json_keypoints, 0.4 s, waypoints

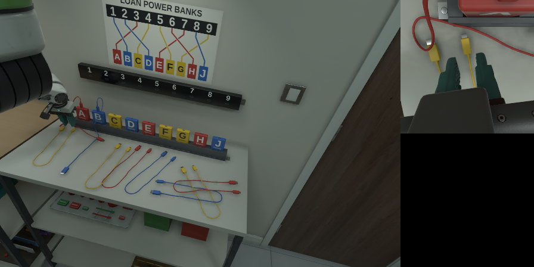R 779 334 921, 25 5 -97, 20 -98 0, 24. Base. Camera 52 -379 1549, 81 10 -58, 21 -97 13
{"arm": {"points": [749.6, 327.4, 1036.8, 774.9, 355.0, 920.8, 783.8, 312.2, 920.7]}, "base": [0.0, 0.0, 0.000]}

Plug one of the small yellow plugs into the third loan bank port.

{"arm": {"points": [758.3, 329.3, 992.3, 783.9, 358.0, 876.5, 793.6, 315.3, 876.4]}, "base": [0.2, 0.2, 0.000]}
